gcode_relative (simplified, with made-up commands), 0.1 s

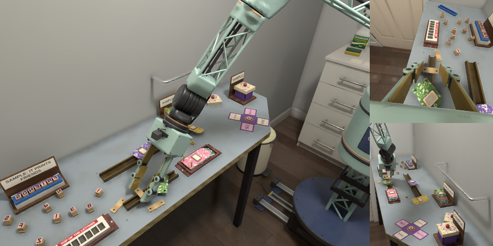R 973 -490 46, 63 -2 -77, -3 -100 0, 58. Camera 1249 4 726, -56 -58 -59, -72 69 1

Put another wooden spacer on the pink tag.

G91 G1 X0.0 Y0.1 Z1.3 A0.0 B0.0 C0.0 S53.4
